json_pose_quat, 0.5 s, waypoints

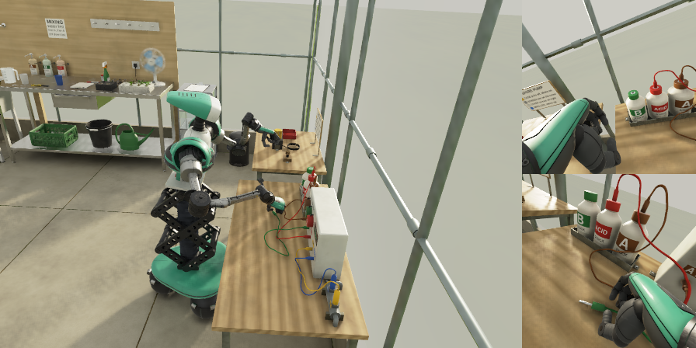R 500 -202 35, -11 34 -93, 95 31 0, 10, tips 18 30 105, 18 65 107, 6 44 74, -10 40 66, -22 39 59. L 470 133 273, 27 -25 -93, -93 -30 -19, 14, tips 18 -26 106, 17 -67 108, 7 -43 74, -10 -40 66, -22 -39 59. Base. Camera 430 -1877 1111, -1 89 -45, 100 3 5
{"right": {"position": [0.500, -0.202, 0.035], "rotation": [0.150, -0.578, -0.795, -0.107], "gripper": 0.010, "thumb": [0.018, 0.030, 0.105], "index": [0.018, 0.065, 0.107], "middle": [0.006, 0.044, 0.074], "ring": [-0.010, 0.040, 0.066], "little": [-0.022, 0.039, 0.059]}, "left": {"position": [0.470, 0.133, 0.273], "rotation": [0.019, 0.783, -0.592, 0.189], "gripper": 0.014, "thumb": [0.018, -0.026, 0.106], "index": [0.017, -0.067, 0.108], "middle": [0.007, -0.043, 0.074], "ring": [-0.010, -0.040, 0.066], "little": [-0.022, -0.039, 0.059]}, "base": [0.000, 0.000, 0.000]}

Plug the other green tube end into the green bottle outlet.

{"right": {"position": [0.502, -0.189, -0.006], "rotation": [0.152, -0.529, -0.829, -0.100], "thumb": [0.018, 0.029, 0.106], "index": [0.017, 0.065, 0.108], "little": [-0.021, 0.039, 0.060]}, "left": {"gripper": 0.015, "thumb": [0.018, -0.027, 0.106], "index": [0.018, -0.067, 0.108], "little": [-0.021, -0.039, 0.059]}}
